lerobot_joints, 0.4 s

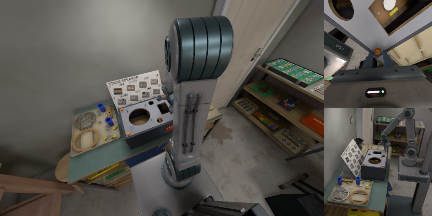R joints 6 8 -12 138 -21 41 124, 327 -149 1032, -16 -22 -96, 80 -60 0, 28. Torso joints 592. Base. Camera -7 118 1599, 58 -27 -77, -42 -91 0
{"j1.pos": 6.5, "j2.pos": 8.1, "j3.pos": -12.3, "j4.pos": 137.5, "j5.pos": -20.9, "j6.pos": 41.5, "j7.pos": 124.5, "grip.pos": 25, "t1.pos": 592.1, "forward.pos": 0.0, "left.pos": 0.0, "turn_left.pos": 0.0}

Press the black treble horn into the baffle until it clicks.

{"j1.pos": 7.2, "j2.pos": 8.1, "j3.pos": -12.5, "j4.pos": 134.3, "j5.pos": -21.8, "j6.pos": 43.4, "j7.pos": 120.4, "grip.pos": 25, "t1.pos": 592.0, "forward.pos": -0.2, "left.pos": 0.0, "turn_left.pos": 0.0}
